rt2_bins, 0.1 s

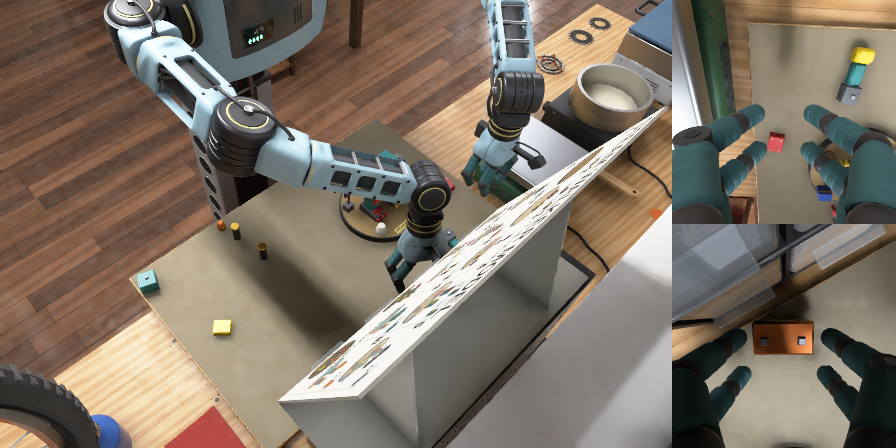R 604 -60 911, 24 -12 -96, -48 -88 -1, 60, tips 19 -38 131, 19 38 131, -19 38 131, -19 -38 131. L 552 170 986, 0 0 -100, 3 -100 0, 31, tips 19 24 131, 19 -24 131, -19 -23 131, -19 23 131. Base. Camera 854 -526 1796, -42 40 -81, 67 74 2

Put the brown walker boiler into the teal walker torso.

0 128 128 127 128 128 128 119 128 128 128 128 128 128 128 128 128 128 128 128 128 128 128 128 128 128 184 128 128 128 128 128 128 128 128 128 128 128 128 128 128 128
